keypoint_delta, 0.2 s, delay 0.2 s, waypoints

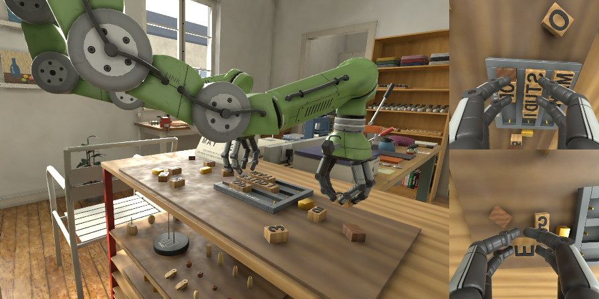R 268 212 533, 0 100 0, -65 0 76, 2, tips 18 -12 142, 18 6 141, -18 25 146, -18 -25 146. L 60 212 752, 9 99 -8, 71 -1 71, 44, tips 19 30 147, 18 -30 147, -18 -29 146, -18 29 146. Base. Camera 285, 1 20 98, 100 -3 0

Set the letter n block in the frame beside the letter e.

R441500540501500512495500488t500501499i500500500m500481494r500519494 L433500488494500504494500504i500500500m500500500r500500500 B500500500
